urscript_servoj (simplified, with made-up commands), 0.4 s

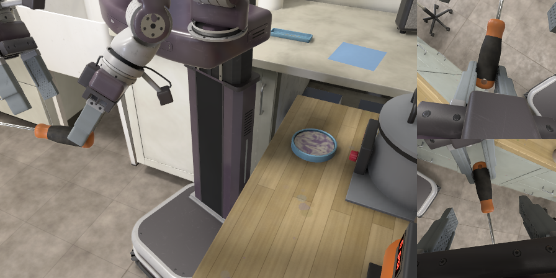R joints -30 35 11 80 38 46 47, 464 155 1155, -2 50 -87, 69 64 35, 93. L joints 18 14 22 134 -45 -32 -21, 429 220 1095, 61 -20 -77, -65 -68 -34, 30. Torso joints 843. Camera 636 744 1501, -54 -55 -63, -71 71 -2
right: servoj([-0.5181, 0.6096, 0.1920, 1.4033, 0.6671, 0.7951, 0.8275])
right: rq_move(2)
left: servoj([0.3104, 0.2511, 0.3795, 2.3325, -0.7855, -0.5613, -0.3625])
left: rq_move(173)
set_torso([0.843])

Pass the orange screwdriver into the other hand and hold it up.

right: servoj([-0.5668, 0.7031, 0.2188, 1.3512, 0.6984, 0.7228, 0.8041])
right: rq_move(81)
left: servoj([0.3111, 0.2509, 0.3798, 2.3329, -0.7858, -0.5626, -0.3626])
left: rq_move(200)
